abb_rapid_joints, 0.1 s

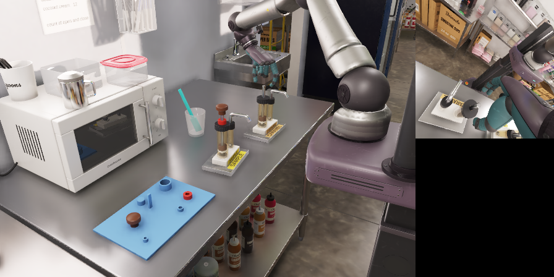R joints 45 54 22 59 153 -106 -13, 444 -333 232, 0 0 -100, -98 21 0, 63, tips 15 8 124, 23 86 126, 6 86 125, -10 41 65, -21 39 59. Torso joints 811. Base. Camera -24 889 660, 45 -76 -46, -87 -50 -3
MoveAbsJ [45.4,54.2,22.3,59.3,152.7,-105.9,-12.8], vmax, fine, tool0;
g_MoveTo 62.5;
Set_thumb [14.9,8.1,124.5];
Set_index [23.3,85.5,125.7];
Set_middle [6.1,85.7,125.3];
Set_ring [-10.0,41.1,65.1];
Set_little [-21.1,39.3,59.2];
Set_torso [811.2];
Set_base [0.0,0.0,0.0];

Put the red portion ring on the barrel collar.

g_MoveTo 64.4;
Set_thumb [14.9,-3.5,125.0];
Set_index [18.8,98.8,125.7];
Set_middle [5.0,56.7,106.2];
Set_ring [-10.0,40.1,65.9];
Set_little [-20.7,39.4,59.1];
Set_base [0.0,0.1,0.0];
